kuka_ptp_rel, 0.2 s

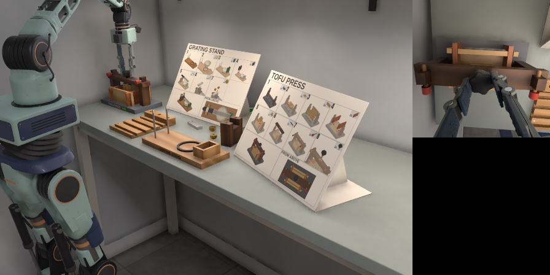R joints -19 55 4 57 -3 67 14, 639 230 162, 0 0 -100, 14 -99 0, 39. Torso joints 453. Base. Camera -738 -1237 612, 74 56 -37, 59 -81 -5

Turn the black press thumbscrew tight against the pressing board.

PTP_REL {A1 -1.92, A2 -0.01, A3 -4.33, A4 0.01, A5 3.87, A6 -0.02, A7 19.80}
GRIP(28.8)
